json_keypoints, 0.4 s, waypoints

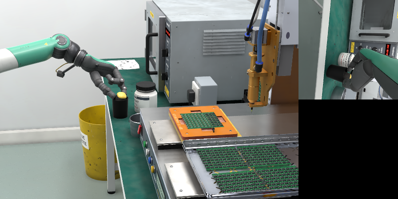R 577 57 88, 42 -71 -57, 84 54 -4, 16, tips 21 34 153, 23 86 155, 8 56 79. Camera 446 -1619 702, 14 92 -36, 99 -14 0
{"arm": {"points": [526.4, 141.4, 155.6, 561.9, 46.8, 88.4, 592.6, 66.4, 86.9], "thumb": [21.3, 33.8, 152.9], "index": [22.7, 85.6, 154.6], "middle": [8.5, 55.6, 79.2]}}

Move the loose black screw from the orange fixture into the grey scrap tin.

{"arm": {"points": [526.4, 141.5, 155.6, 557.9, 44.2, 88.6, 596.6, 68.9, 86.7], "thumb": [21.3, 26.8, 152.9], "index": [21.7, 90.6, 154.6], "middle": [8.5, 55.6, 86.2]}}
